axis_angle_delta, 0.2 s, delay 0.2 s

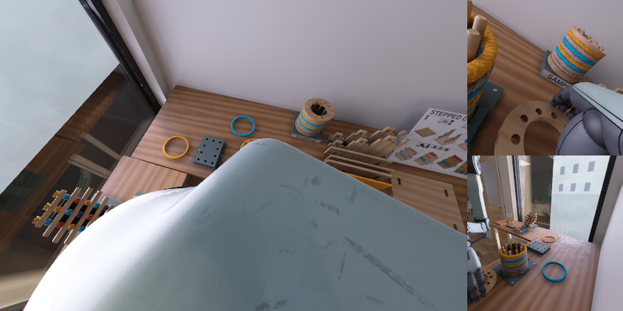R -13 -468 875, 0 -2 -100, 5 -100 2, 115, tips 20 -28 139, 27 140 141, 5 141 141, -16 137 140. Base. Head -57 64. Camera 63 -52 1672, 24 -37 -90, -84 -54 0

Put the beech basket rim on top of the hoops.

position: 2.9 0.7 8.3; rotation: -0.03 -0.02 1.00 3.9; thumb: -0.2 1.5 0.6; index: -0.1 -1.4 0.5; middle: 0.0 -0.9 0.2; ring: 0.1 -0.6 0.2
base: 0.0 0.0 0.0
